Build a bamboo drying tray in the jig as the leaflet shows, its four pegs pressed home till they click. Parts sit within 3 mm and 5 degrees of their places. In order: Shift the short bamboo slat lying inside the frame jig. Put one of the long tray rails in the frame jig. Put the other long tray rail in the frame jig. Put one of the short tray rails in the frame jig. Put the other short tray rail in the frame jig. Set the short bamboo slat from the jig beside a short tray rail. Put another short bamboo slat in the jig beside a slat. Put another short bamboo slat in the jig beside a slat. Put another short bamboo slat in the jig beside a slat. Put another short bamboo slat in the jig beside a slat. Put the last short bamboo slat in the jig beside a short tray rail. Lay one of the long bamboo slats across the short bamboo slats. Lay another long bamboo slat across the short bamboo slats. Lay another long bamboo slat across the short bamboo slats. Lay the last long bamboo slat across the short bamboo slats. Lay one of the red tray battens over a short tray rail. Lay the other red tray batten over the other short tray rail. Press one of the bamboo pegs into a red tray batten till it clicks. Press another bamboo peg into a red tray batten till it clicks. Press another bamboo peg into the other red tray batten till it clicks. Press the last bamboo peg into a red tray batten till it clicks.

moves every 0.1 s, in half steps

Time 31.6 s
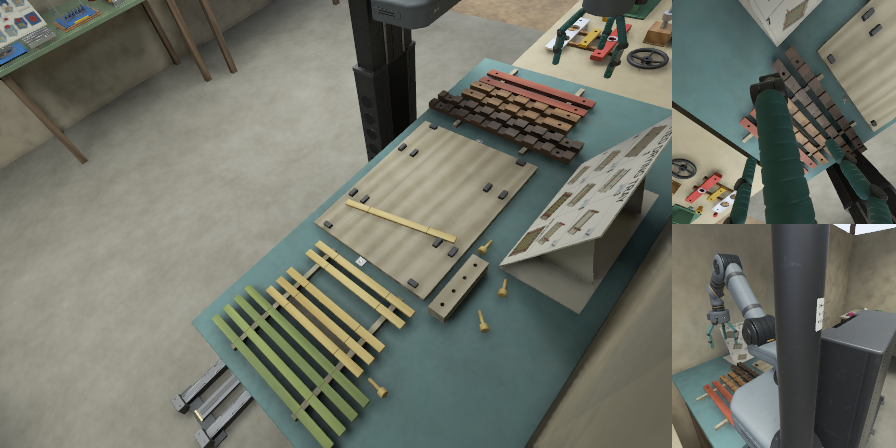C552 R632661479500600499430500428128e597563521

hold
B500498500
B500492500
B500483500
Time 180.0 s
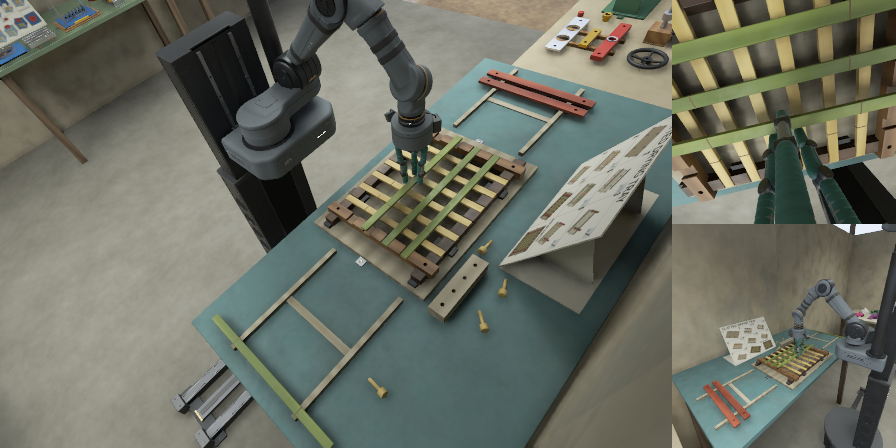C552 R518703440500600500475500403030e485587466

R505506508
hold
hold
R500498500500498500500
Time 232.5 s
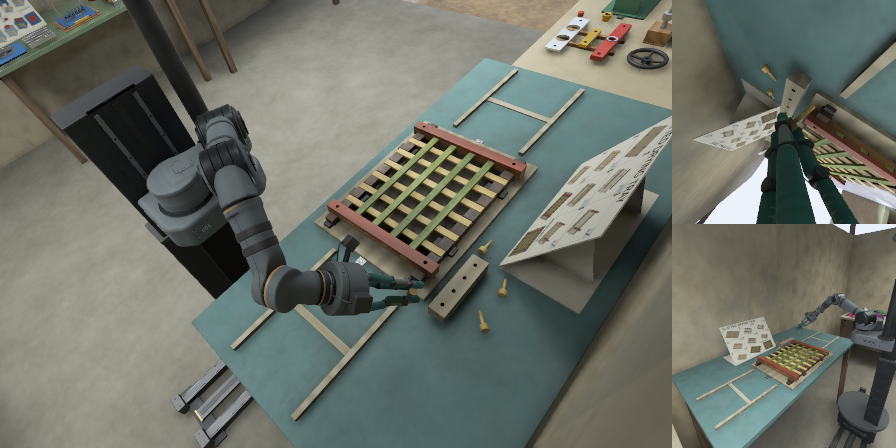C552 R506687346579557523447582480022e428616377

R518498550508476475500
R518498548510476473500
R518496550512476473500
R518496552512476475500
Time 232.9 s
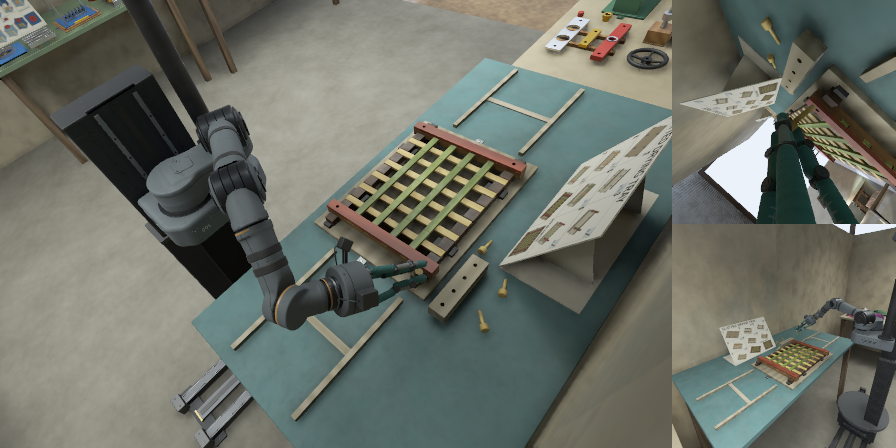C552 R510686356583541539465591479022e430625373

R518500554512476475500
R518502556514476475500
R516506549514480479500
R515510541511484483500
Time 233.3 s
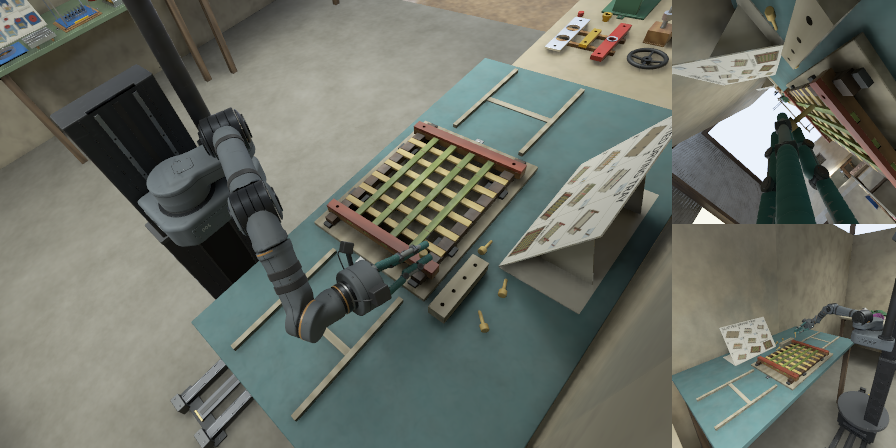C552 R514687368580520557487598484022e435637369

R510514531509488489500
R506518521504494494500
R503512508
hold
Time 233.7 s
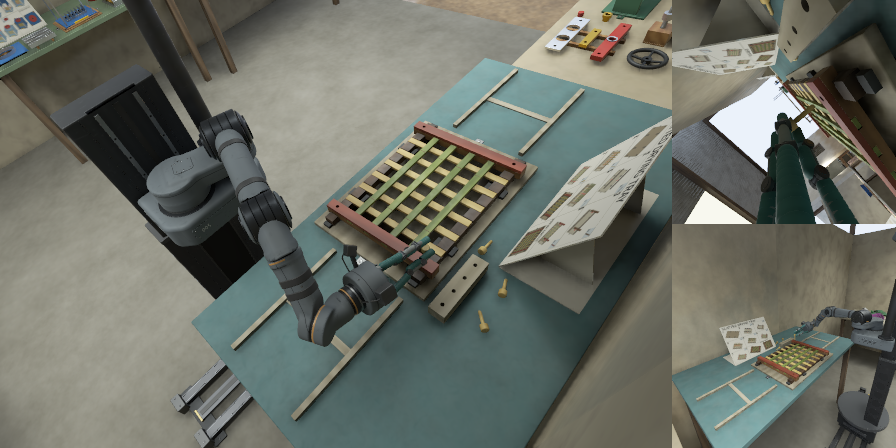C552 R515690372578514561492599487021e438643368

R498500500
hold
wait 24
R500502500
R500506498
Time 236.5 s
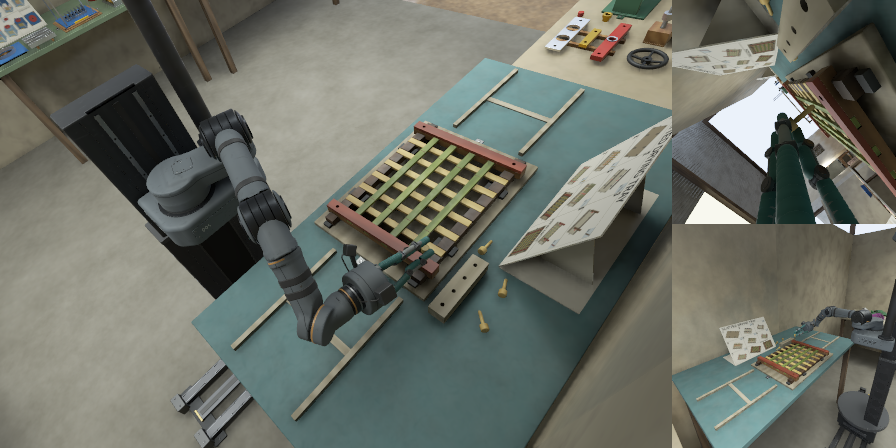C552 R515690372578515561492599487021e437643369

R500510498
R500510498
R500510500
R502508500
